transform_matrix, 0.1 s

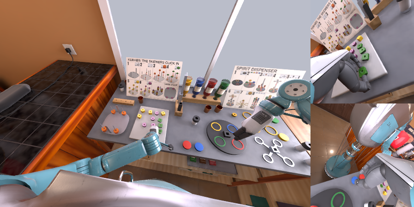R 347 -313 202, 0 0 -100, -59 81 0, 10, tips 15 29 124, 16 65 125, 6 44 74. L 367 52 8, 0 0 -100, -98 -18 0, 15, tips 17 -24 106, 17 -66 107, 6 -44 74. Base. Head 9 49. Camera 111 12 621, 65 10 -75, 15 -99 0
right matrix: -0.808 -0.590 0.001 0.347 -0.590 0.808 -0.001 -0.313 0.000 -0.001 -1.000 0.202; gripper: 0.010; thumb: 0.015 0.029 0.124; index: 0.016 0.065 0.125; middle: 0.006 0.044 0.074
left matrix: 0.177 -0.984 0.005 0.367 -0.984 -0.177 -0.004 0.052 0.005 -0.004 -1.000 0.008; gripper: 0.015; thumb: 0.017 -0.024 0.106; index: 0.017 -0.066 0.107; middle: 0.006 -0.044 0.074
base: 0.000 0.000 0.000
head: 0.149 0.849

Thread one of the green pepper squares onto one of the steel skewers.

right thumb: 0.014 0.029 0.125; index: 0.015 0.065 0.126
left matrix: 0.176 -0.984 0.001 0.367 -0.984 -0.176 -0.004 0.052 0.004 -0.001 -1.000 0.006; gripper: 0.014; thumb: 0.017 -0.025 0.106; index: 0.018 -0.064 0.107
head: 0.151 0.850
